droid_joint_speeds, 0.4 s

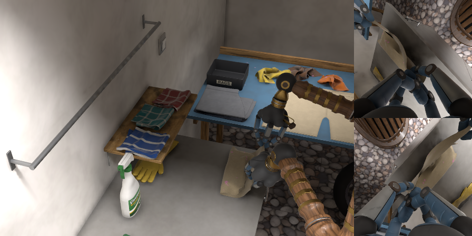R joints -20 -24 31 124 30 -93 -4, 406 -279 1008, 18 29 -94, 98 -1 19, 0, tips 0 -10 178, -25 0 113, 0 6 176, 16 0 147. L joints -85 -26 30 121 8 -67 55, 400 -64 1004, 33 -41 -85, -93 0 -36, 0, tips 0 3 174, -25 0 113, -1 -15 180, 16 0 147. Torso joints 666. Base. Camera 279 1205 2206, 27 -76 -59, -95 -32 -1

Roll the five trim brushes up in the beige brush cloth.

[-0.01, 0.07, 0.03, -0.01, -0.02, -0.06, 0.00, 1.00, 0.000, 0.000, 0.000, 0.000, 0.000, 0.000, 0.000, 0.000, 0.000, 0.000, 0.000, 0.000, 0.00, 0.09, 0.15, -0.01, 0.20, -0.16, -0.14, 1.00, 0.000, 0.000, 0.000, 0.000, 0.000, 0.000, 0.000, 0.000, 0.000, 0.000, 0.000, 0.000, 0.000, 0.000, 0.000, 0.000]
